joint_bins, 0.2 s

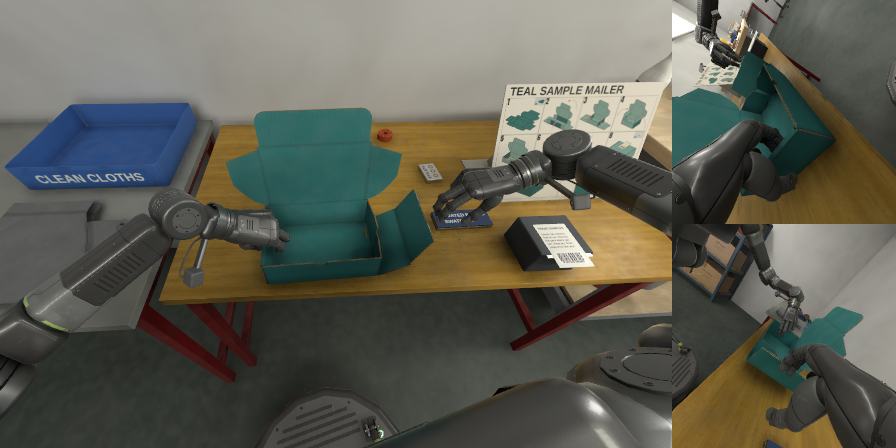R joints 36 82 -43 85 144 -74 -94, 388 -393 117, 8 37 -93, 18 91 38, 56, tips 15 11 125, 24 82 126, 7 82 125, -10 40 66, -22 39 60. L joints 57 29 -64 96 75 -59 -55, 480 8 45, 34 -8 -94, 20 98 -1, 26, tips 15 -26 124, 24 -67 125, 6 -67 125, -10 -40 66, -21 -39 60. Torso joints 268. Base. Head -17 48. Camera 96 -26 572, 59 -20 -78, -30 -95 2

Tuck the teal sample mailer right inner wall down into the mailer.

122 119 126 124 127 133 121 149 128 128 128 128 128 128 128 128 128 128 128 128 128 128 128 128 128 128 128 128 128 128 68 128 128 128 128 128 128 128 128 128 127 128 128 128 128 128 128 128 128 128 128 128
